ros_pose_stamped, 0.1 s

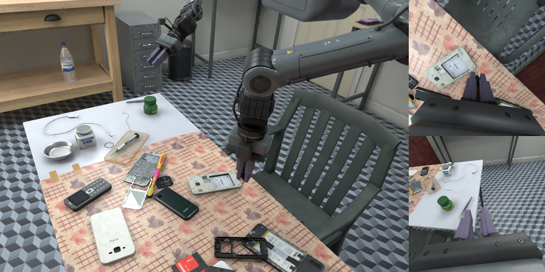R 454 -264 120, 77 28 -58, 35 -94 0, 22. L 414 385 56, 0 0 -100, -62 78 0, 10. Base. Camera 782 882 579, -37 -74 -56, -91 41 5
right_pose: {position: {x: 0.4540, y: -0.2644, z: 0.1200}, orientation: {x: -0.873, y: -0.158, z: -0.454, w: 0.081}}
right_gripper: {position: 0.0220}
left_pose: {position: {x: 0.4135, y: 0.3851, z: 0.0563}, orientation: {x: -0.330, y: 0.944, z: -0.001, w: 0.001}}
left_gripper: {position: 0.0097}
base: {forward: 0.0000, left: 0.0000, turn_left: 0.000}

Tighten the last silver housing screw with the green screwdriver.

right_pose: {position: {x: 0.4539, y: -0.2647, z: 0.1200}, orientation: {x: -0.873, y: -0.159, z: -0.454, w: 0.081}}
left_pose: {position: {x: 0.4122, y: 0.3780, z: 0.0543}, orientation: {x: -0.334, y: 0.942, z: -0.001, w: 0.001}}
left_gripper: {position: 0.0000}
